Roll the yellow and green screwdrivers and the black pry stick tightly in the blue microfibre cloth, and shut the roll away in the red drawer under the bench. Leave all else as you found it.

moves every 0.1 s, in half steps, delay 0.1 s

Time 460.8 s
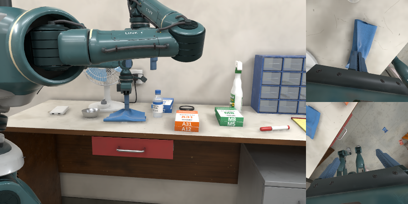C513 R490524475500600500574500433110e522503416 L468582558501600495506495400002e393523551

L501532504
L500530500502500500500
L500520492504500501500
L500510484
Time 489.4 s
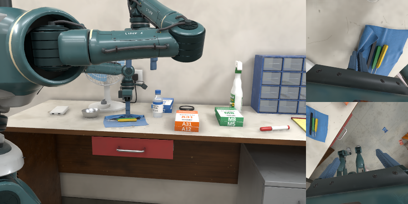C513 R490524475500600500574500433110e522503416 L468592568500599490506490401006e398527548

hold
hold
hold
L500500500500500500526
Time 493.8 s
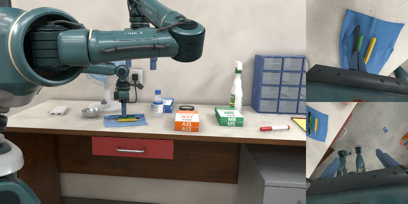C513 R490524475500600500574500433110e522503416 L465591556501600500517500401001e390527552

L504486517
L507488522
L508492520
L504496511
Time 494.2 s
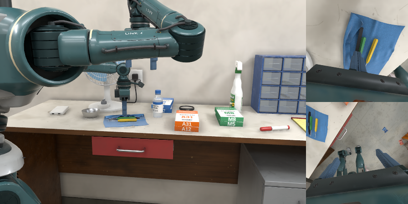C513 R490524475500600500574500433110e522503416 L465588559500600500517500401000e391526552

L501498504
hold
hold
L498510502
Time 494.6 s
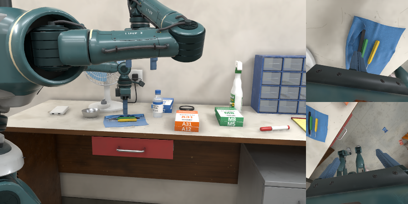C513 R490524475500600500574500433110e522503416 L466588560500600500517500401000e391525551

L498518502
L498520502
L498514498e500498500
L499508494
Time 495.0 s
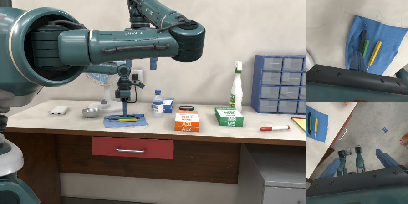C513 R490524475500600500574500433110e522503416 L466590561500600500517500401000e391527551

L502502490500500500517
L503500488
L501500488
L500500490
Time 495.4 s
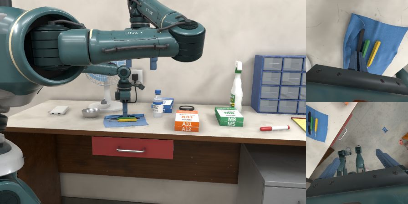C513 R490524475500600500574500433110e522503416 L466591559500600500517500401004e392526551

L500500492
L496500501
L492500508
L494498509
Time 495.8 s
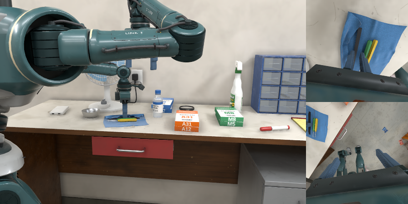C513 R490524475500600500574500433110e522503416 L466591557500600500517500401017e391526551

hold
hold
hold
L500508500
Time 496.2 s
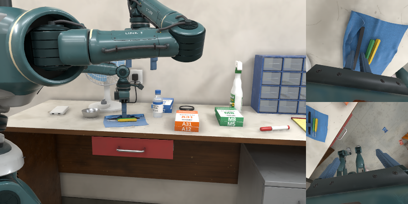C513 R490524475500600500574500433110e522503416 L465591558500600500517500401017e390526552

L500514500500500500497
L500512500
L500504500500500500497
hold
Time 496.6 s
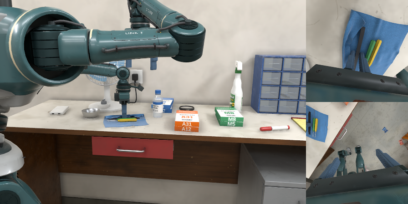C513 R490524475500600500574500433110e522503416 L465593559500600500517500401014e391527551

L500500500500500500497
hold
hold
hold
hold
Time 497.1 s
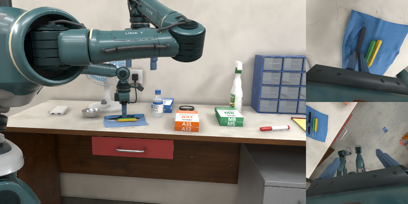C513 R490524475500600500574500433110e522503416 L465593559500600500517500401010e391527551

hold
L502494492
L505486485
L508478483
L508474483
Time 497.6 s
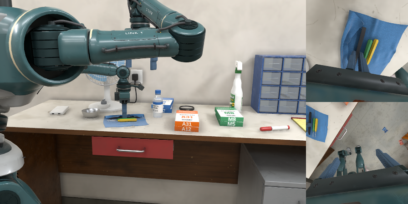C513 R490524475500600500574500433110e522503416 L466591557500600500517500401010e391527551

L507480477
L508492471
L508502475
L504506480
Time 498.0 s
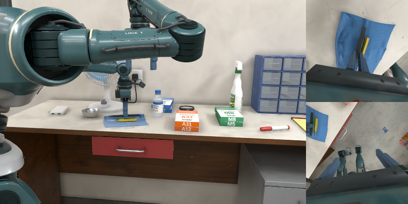C513 R490524475500600500574500433110e522503416 L467588552500600500517500401010e392525551

L502506490
hold
hold
hold
L500504498
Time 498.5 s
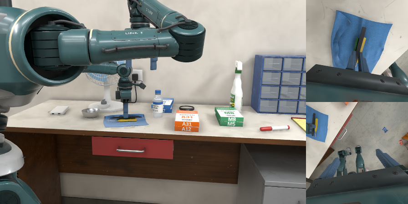C513 R490524475500600500574500433110e522503416 L468589550500600500517500401010e393526551

L500508498500500500508
L500508498
hold
hold
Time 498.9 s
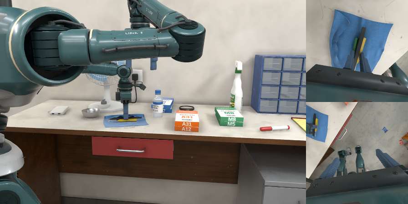C513 R490524475500600500574500433110e522503416 L468590549500600500517500401018e393527550

hold
hold
L500486500
L499474496
